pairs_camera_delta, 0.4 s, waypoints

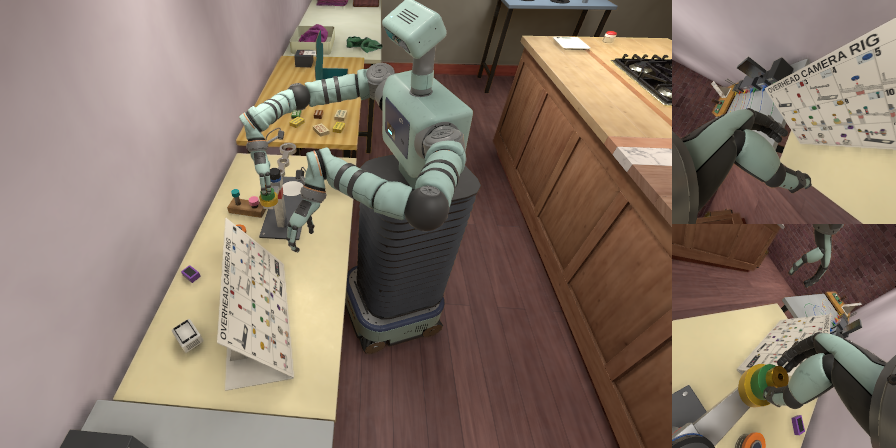R -221 -122 1154, 0 71 71, 16 70 -70, 33, tips 13 17 104, 17 62 105, 3 63 105. L -88 39 950, 8 74 67, 56 -59 58, 59, tips 13 -3 105, 18 -75 105, 3 -75 106. Base. Camera 1762, -1 -71 -70

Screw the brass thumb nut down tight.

R: rotation rx=-0.9 ry=-31.4 rz=-31.5 grip=-8 thumb thumb_x=+0 thumb_y=+4 thumb_z=+0 index index_x=+0 index_y=-4 index_z=+0 middle middle_x=+0 middle_y=-4 middle_z=+0 | L: position x=+1 y=+0 z=+0 rotation rx=+0.2 ry=-0.4 rz=+0.4 grip=+1 thumb thumb_x=+0 thumb_y=+1 thumb_z=+0 index index_x=+0 index_y=+0 index_z=+0 middle middle_x=+0 middle_y=+0 middle_z=+0 | base forward=+0 left=+0 turn_left=+0.0
